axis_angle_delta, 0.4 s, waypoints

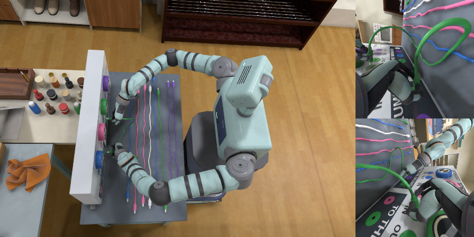R 571 -104 165, 57 1 -82, -1 100 0, 4, tips 15 27 90, 16 50 92, 6 38 52. L 572 27 51, 57 0 -82, 0 100 0, 5, tips 14 -25 91, 15 -49 92, 5 -38 53. Base. Camera 414 456 1382, -13 -42 -90, -99 4 12

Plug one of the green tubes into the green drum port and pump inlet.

right position: 0.4 0.0 -0.2; rotation: 0.26 0.42 -0.87 0.6; gripper: 0.0; thumb: 0.0 0.5 -0.2; index: 0.1 -0.5 -0.3; middle: 0.0 -0.1 0.1
left position: 0.4 -0.1 0.3; rotation: 0.03 0.24 0.97 0.1; gripper: 0.0; thumb: 0.1 -1.2 -0.5; index: 0.2 1.1 -0.6; middle: 0.0 0.0 0.0
base: 0.0 0.0 0.0
